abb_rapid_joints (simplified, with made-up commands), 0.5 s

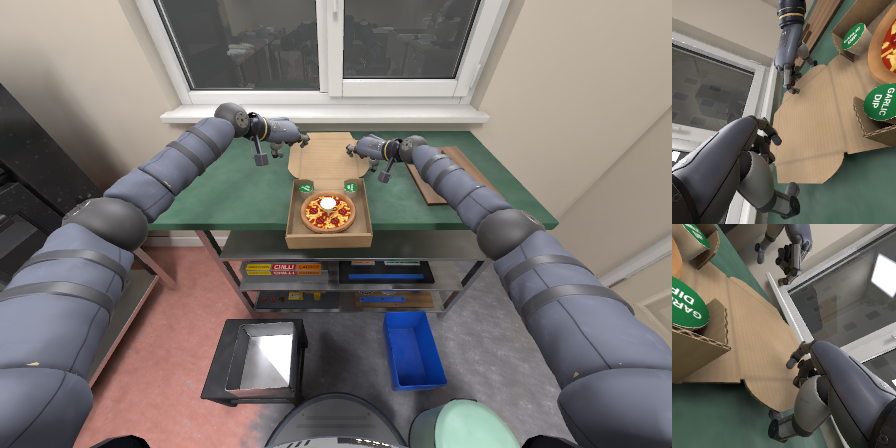R joints 74 16 -63 40 101 -32 -65, 820 -81 36, 55 16 -82, 42 79 44, 38, tips 15 11 114, 15 84 115, 6 44 74, -10 40 66, -21 39 60. L joints 80 26 -66 57 85 -44 -51, 788 138 95, 55 2 -83, -39 89 -23, 38, tips 15 -10 114, 15 -83 115, 6 -44 74, -10 -40 66, -21 -40 59. Torso joints 579. Base. Head 0 46. Camera 131 0 442, 70 0 -72, 0 -100 0
T_ROB_R: MoveAbsJ [74.3,15.7,-63.2,40.5,100.7,-32.2,-64.9], v10, fine, tool0;
T_ROB_R: g_MoveTo 38.1;
T_ROB_R: Set_thumb [14.7,10.6,113.7];
T_ROB_R: Set_index [15.2,83.6,115.0];
T_ROB_R: Set_middle [6.4,43.9,74.4];
T_ROB_R: Set_ring [-10.1,40.4,65.8];
T_ROB_R: Set_little [-21.0,39.1,59.7];
T_ROB_L: MoveAbsJ [80.2,26.4,-65.8,57.1,84.6,-44.5,-51.2], v10, fine, tool0;
T_ROB_L: g_MoveTo 38.1;
T_ROB_L: Set_thumb [14.9,-10.1,113.7];
T_ROB_L: Set_index [15.0,-82.9,114.5];
T_ROB_L: Set_middle [6.3,-43.5,74.3];
T_ROB_L: Set_ring [-10.0,-40.2,65.8];
T_ROB_L: Set_little [-21.2,-39.5,59.3];
Set_torso [579.1];
Set_base [0.0,0.0,0.0];
Set_head [0.0,45.8];

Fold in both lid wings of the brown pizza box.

T_ROB_R: MoveAbsJ [74.4,15.8,-63.2,40.6,100.7,-32.3,-64.9], v10, fine, tool0;
T_ROB_R: g_MoveTo 38.7;
T_ROB_R: Set_thumb [14.7,9.6,113.7];
T_ROB_R: Set_index [15.1,83.7,114.9];
T_ROB_R: Set_middle [6.4,44.0,74.4];
T_ROB_R: Set_ring [-10.1,40.3,65.4];
T_ROB_R: Set_little [-21.0,38.9,59.5];
T_ROB_L: MoveAbsJ [72.5,20.5,-54.1,40.8,97.7,-39.7,-70.6], v150, fine, tool0;
T_ROB_L: g_MoveTo 37.7;
T_ROB_L: Set_thumb [14.1,-10.3,114.0];
T_ROB_L: Set_index [15.0,-83.0,114.6];
T_ROB_L: Set_middle [6.3,-43.5,74.4];
T_ROB_L: Set_ring [-10.0,-40.2,65.9];
T_ROB_L: Set_little [-20.9,-39.6,59.3];
